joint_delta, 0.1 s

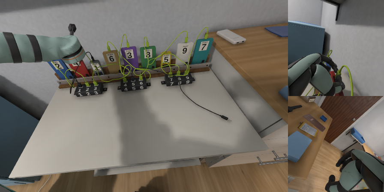R joints 157 83 -124 122 -132 138 -89, 445 -327 215, 0 0 -100, -1 -100 0, 15, tips 14 20 91, 14 59 92, 6 36 62. L joints 134 86 -131 102 -165 96 -28, 627 513 178, 78 30 -55, 34 -94 -2, 2, tips 16 -28 90, 18 -48 91, 6 -38 53. Torso joints 120. Base. Head 16 33. Camera 234 24 436, 60 23 -76, 26 -96 -8

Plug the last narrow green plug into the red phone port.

R498497501497501499500501t501500500i500500500m500500500 L485503506500499485523498t501484491i501515490m500500501 B500500500 E500500
